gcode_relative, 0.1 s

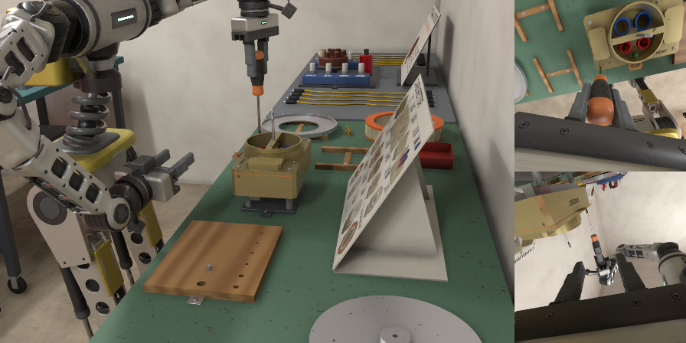R 267 -158 151, 25 96 15, -97 25 -1, 48. L 370 111 274, 1 0 -100, -44 -90 0, 29. Base. Camera 694 -1163 529, -24 90 -36, 97 24 -4

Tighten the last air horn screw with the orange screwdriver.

T2 G91 G1 X-0.2 Y-0.3 Z0.0 A0.1 B-0.1 C-0.2 S14.0
